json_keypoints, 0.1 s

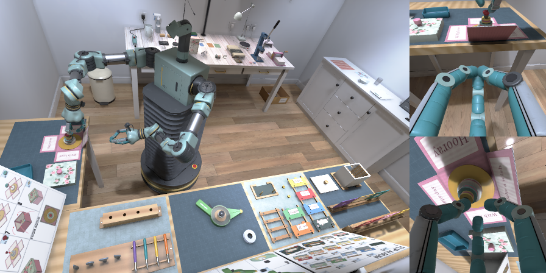R 607 -194 92, 20 -8 -98, -4 100 -9, 24, tips 0 -20 147, 17 10 147, -17 10 147. L 482 -51 40, 73 -62 -28, -45 -75 48, 0, tips 0 7 147, 6 -4 147, -7 -3 147. Base. Camera 872 694 987, -62 -31 -72, -61 77 19
{"right": {"points": [582.8, -184.7, 209.5, 607.8, -216.0, 94.2, 606.2, -172.6, 90.4], "thumb": [0.0, -20.1, 146.7], "index": [16.7, 9.8, 146.6], "middle": [-17.0, 10.2, 146.8]}, "left": {"points": [394.3, 22.9, 73.2, 477.9, -58.8, 44.5, 486.9, -43.8, 34.9], "thumb": [0.0, 7.5, 146.9], "index": [5.7, -3.9, 147.3], "middle": [-7.3, -3.4, 146.8]}, "base": [0.0, 0.0, 0.000]}

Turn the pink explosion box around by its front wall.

{"right": {"points": [564.6, -169.4, 207.1, 583.3, -204.0, 91.7, 605.6, -166.4, 92.3], "thumb": [0.0, -20.4, 146.5], "index": [16.9, 10.0, 146.6], "middle": [-17.1, 10.3, 146.7]}, "left": {"points": [394.2, 23.0, 73.2, 477.8, -58.8, 44.6, 487.0, -43.5, 34.8], "thumb": [0.0, 2.7, 145.3], "index": [0.6, -0.9, 144.3], "middle": [-3.1, -0.4, 144.1]}, "base": [-0.1, 0.2, 0.000]}
